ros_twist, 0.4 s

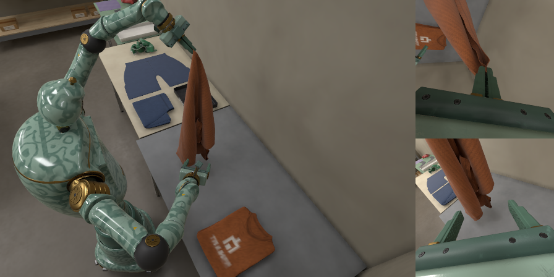R 458 -198 1239, 57 70 -44, 77 -64 -2, 88. L 557 67 1634, 59 -33 -74, 81 25 53, 3. Base. Camera 177 -745 2193, 32 54 -78, 89 -46 4

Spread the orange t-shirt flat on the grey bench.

right_twist: {linear: {x: 0.001, y: 0.006, z: 0.001}, angular: {x: 0.00, y: 0.00, z: 0.00}}
right_gripper: {position: 0.088}
left_twist: {linear: {x: 0.001, y: 0.047, z: -0.157}, angular: {x: 0.00, y: 0.00, z: 0.00}}
left_gripper: {position: 0.001}
cmd_vel: {linear: {x: 0.000, y: 0.000}, angular: {z: 0.000}}
